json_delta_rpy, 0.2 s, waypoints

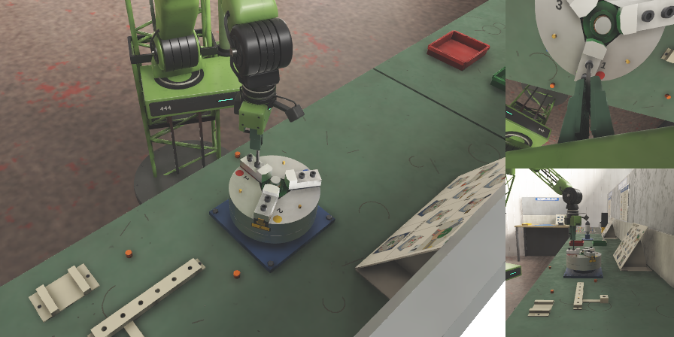R 727 94 186, 0 0 -100, 87 -49 0, 5. Base. Camera 1393 -103 838, -67 19 -72, 25 97 2

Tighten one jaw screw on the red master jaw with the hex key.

{"arm": {"position": {"x": -0.9, "y": 1.0, "z": 0.0}, "rotation": {"roll": 0.3, "pitch": 0.0, "yaw": -20.9}, "grip": 0.00}, "base": {"forward": 0.1, "left": -0.1, "turn_left": 0.0}}
